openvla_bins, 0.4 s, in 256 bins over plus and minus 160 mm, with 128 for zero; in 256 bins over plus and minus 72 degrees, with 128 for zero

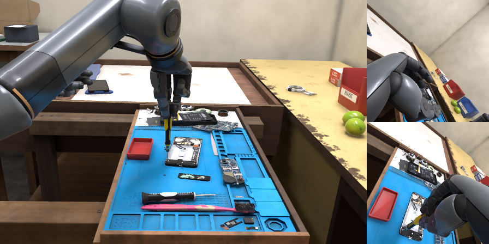R -32 -26 695, 0 91 41, 29 -39 87, 4, tips 17 35 123, 24 56 125, 6 54 125, -14 43 56. L -227 -91 760, 100 7 -3, -6 40 -92, 43, tips 17 -17 124, 26 -76 125, 6 -76 125, -13 -40 67. Camera 353, 3 -93 -36

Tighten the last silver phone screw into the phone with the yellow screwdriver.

129 128 129 130 71 106 0 128 128 128 128 128 128 128 128 128 128 128 128 128 128 128 128 128 128 114 128 128 128 128 128 128 128 128 128 128 128 128
